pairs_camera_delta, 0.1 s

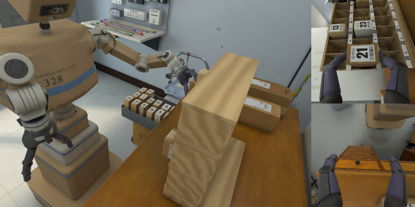R -333 177 582, -9 81 58, 50 -47 73, 126, tips 0 -74 146, 0 74 147. L 164 -67 784, 25 58 -78, -7 81 58, 65, tips 0 41 146, 0 -41 146. Base. Camera 915, 8 -81 -58

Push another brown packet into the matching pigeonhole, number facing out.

R: position x=+0 y=+0 z=+0 rotation rx=+0.1 ry=+0.1 rz=-0.1 thumb thumb_x=+0 thumb_y=+0 thumb_z=+0 index index_x=+0 index_y=+0 index_z=+0 | L: position x=+33 y=+15 z=-12 rotation rx=+0.2 ry=-0.4 rz=-0.4 grip=-14 thumb thumb_x=+0 thumb_y=-26 thumb_z=-6 index index_x=+0 index_y=+38 index_z=-11 | base forward=+0 left=+0 turn_left=+0.0
